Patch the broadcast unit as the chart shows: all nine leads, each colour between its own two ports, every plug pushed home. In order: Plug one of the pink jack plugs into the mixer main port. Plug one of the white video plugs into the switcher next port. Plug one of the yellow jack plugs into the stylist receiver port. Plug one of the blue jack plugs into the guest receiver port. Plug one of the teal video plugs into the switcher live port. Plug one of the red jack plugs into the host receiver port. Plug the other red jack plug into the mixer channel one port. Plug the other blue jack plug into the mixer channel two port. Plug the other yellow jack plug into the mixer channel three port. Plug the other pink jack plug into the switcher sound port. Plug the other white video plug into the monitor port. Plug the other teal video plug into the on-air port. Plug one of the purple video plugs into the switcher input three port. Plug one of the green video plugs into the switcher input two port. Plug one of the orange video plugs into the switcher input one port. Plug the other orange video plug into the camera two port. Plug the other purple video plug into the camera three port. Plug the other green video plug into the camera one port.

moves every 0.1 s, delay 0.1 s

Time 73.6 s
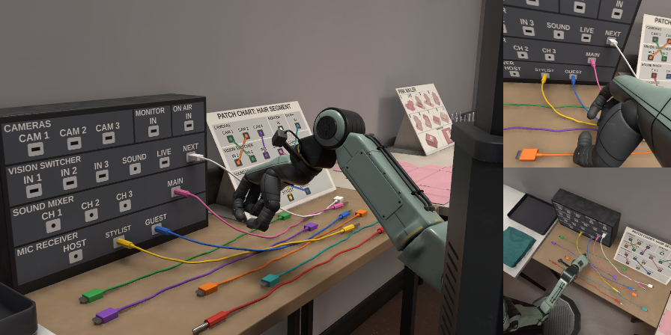C513 R499583485461589478448498585014t522533629i523579631m508552589r487548579e583579412

R524516488499482501500
R523519488499483501500
R519522491499486501500
R513521494500491501500
R506513497500496500500
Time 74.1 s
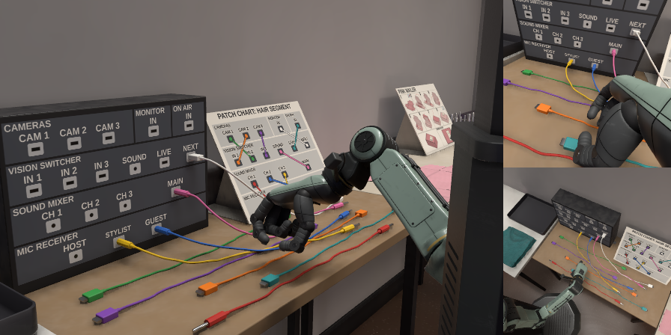C513 R511593479466588467425496566014t522533629i523579631m508552589r487548579e586579407

hold
R500500500
hold
R500501499
R496507495
R491513491
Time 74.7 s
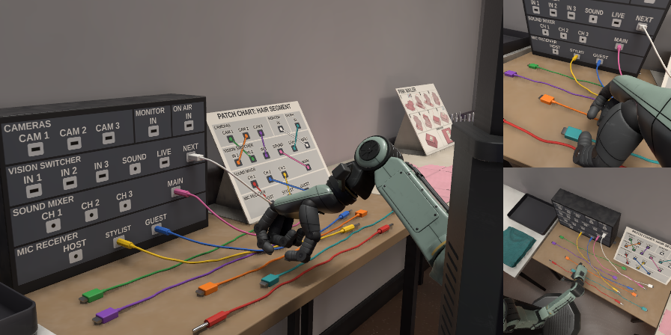C513 R512596478467588466424496564014t522533629i523579631m508552589r487548579e586579407

R491515492
R495514494
R498513496
R499512499t500502500i500498500
R499508500t500502499i500498499
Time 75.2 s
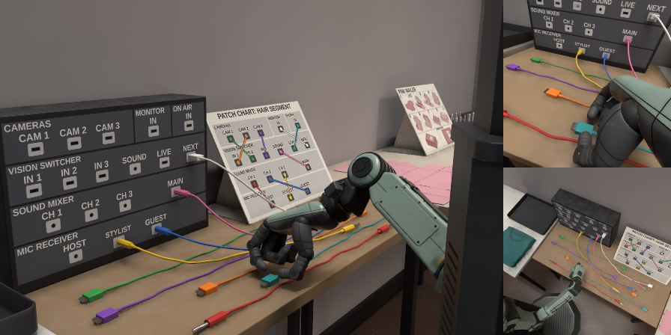C513 R509604475467588466424496564013t522533629i523579631m508552589r487548579e588579403

Rt501506498i501494498m500500498r500500498
R500501500t500502500i500499500m500500501r500500501
Rt500503499i500497499m500500499r500500499
R500502500t500504499i500496499m500500496r500500497
R500503500t500505498i501494498m500500496
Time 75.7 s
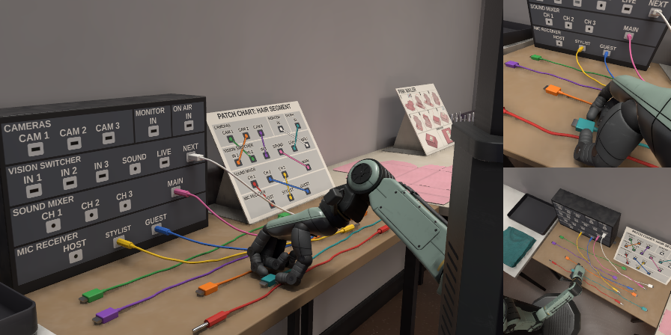C513 R509606475467588466424496564007t523538627i524575629m508552589r487548579e589579402

R500503500t501510497i502490496m500500496r500500496
Rt501512496i502488495m500500496r500500497
Rr500500497
Rt501513495i502487494m500500496r500501497
Rm500500496r500501497
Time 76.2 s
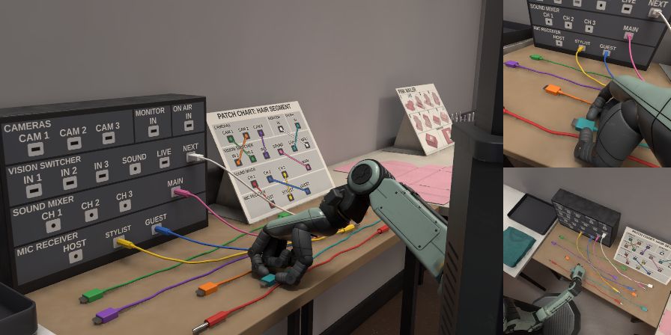C513 R509606475467588466424496564005t523539627i524574630m508552582r487548573e589579402

Rr500501497
R500502500m500501497r500501497
hold
hold
R500491500t501518492i503483491m500501499r500502499
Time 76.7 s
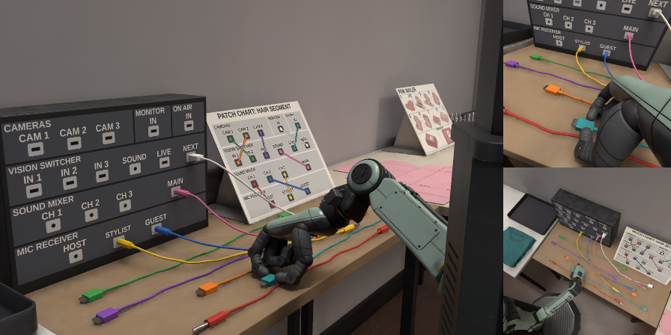C513 R509606475467588466424496564006t523539628i524574630m508553577r487550569e589579402

R499480502500502500500i504482490
R494472507499507500500t502519490i504481490
R488471512499512499500t502519490
R485474515500515499500
R484477517500517499500
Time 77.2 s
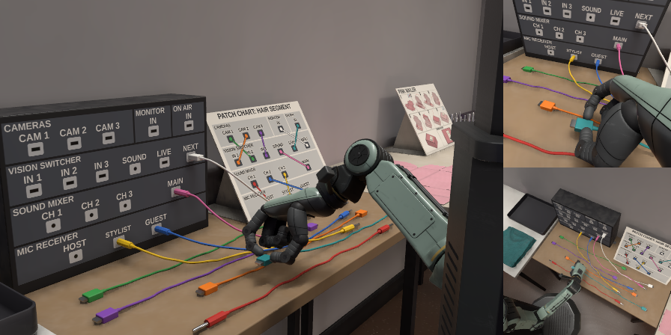C513 R505593479464588470433497574005t522540628i530573631m508554576r487552568e586579407

R484480516499518499500
R483482516500518500500
R483483516500518500500
R483482516500518500500
R484483515501518500500
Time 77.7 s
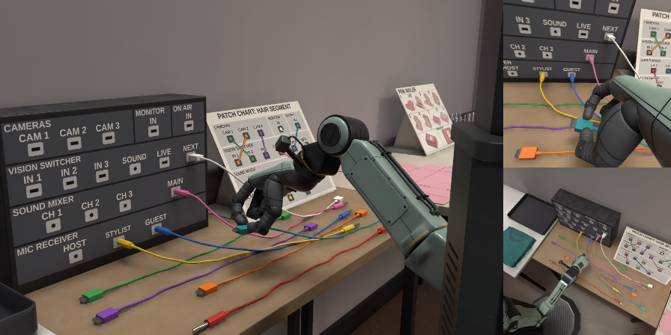C513 R496583489456588483462499593005t522540628i530573631m508554576r487552568e580579415

R484485515501518500500
R483485515500518500500
R483485515500517500500
R483486515500517500500
R483486514501518499500
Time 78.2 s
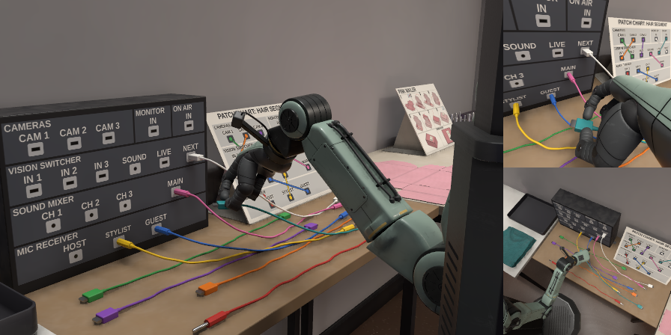C513 R486574498453588499496499600005t522540628i530573631m508554576r487552568e568576423

R483486514501518499500
R483486514501518500500
R482486515501518500500
R482487515501517500500
R481488515501517500500
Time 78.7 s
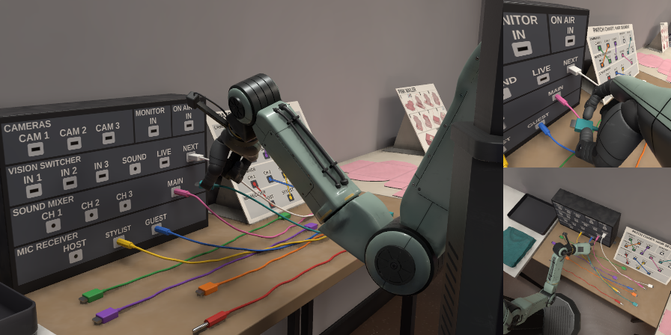C513 R477567506456588515528498596005t522540628i530573631m508554576r487552568e554572429

R480489516501518500500
R478489517501518499500
R477491518501516499500
R477496518501512500500
R480499516501508500500
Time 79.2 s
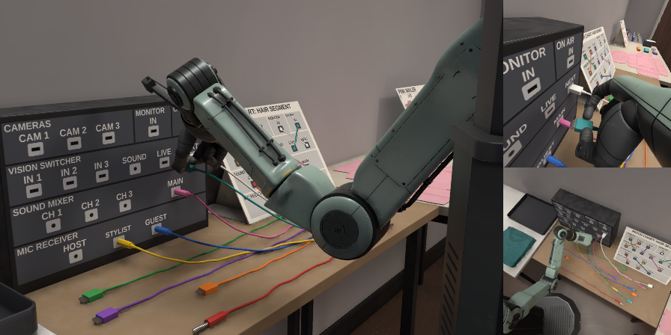C513 R466561516464588530558496581005t522540628i530573631m508554576r487552568e535561436

R489500509
hold
R500500500
hold
R500500500500501500500
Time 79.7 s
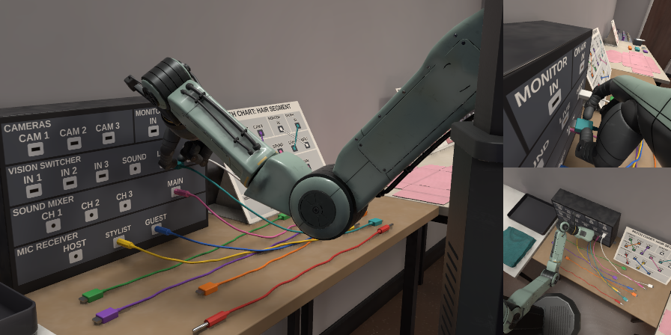C513 R460561521466588533564496577005t522540628i530573631m508554576r487552568e529556439

R499500500498505499500
R498499500496509498500
R497498500496509497500
R498499500496508497500
hold
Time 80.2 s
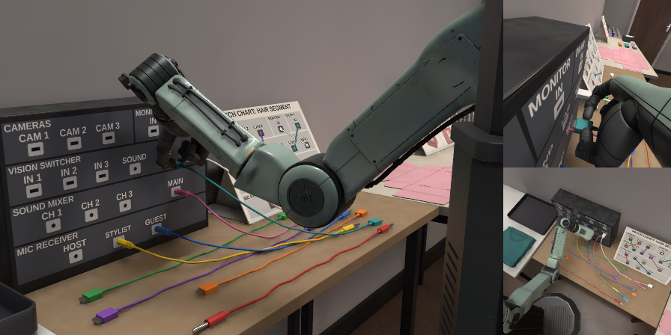C513 R460561521473591533572497569005t522540628i530573631m508554576r487552568e523549442

hold
R501499500t504519490
hold
R499500500500501500500
R498500502499501499500
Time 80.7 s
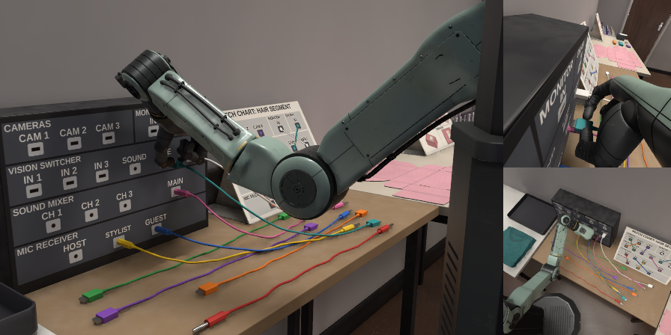C513 R460561521474591532574497567005t522540628i530573631m508554576r487552568e522549442

R497499503
R496499503499501500500
R496499503
R497500502
R497499502500501500500
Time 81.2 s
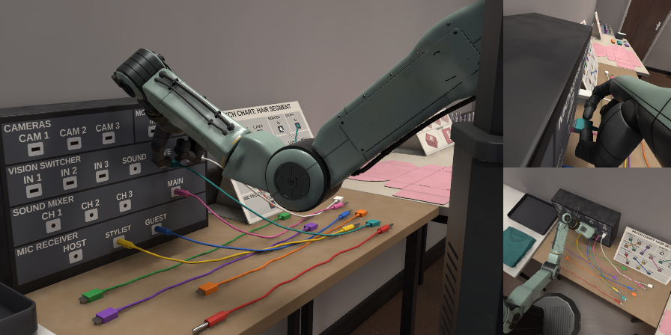C513 R458561522476592531575498566004t522540628i530573631m508554576r487552568e520546444

R497499502
R496500502500501500500
R496500503500502500500
R496500503
R495501503500501500500
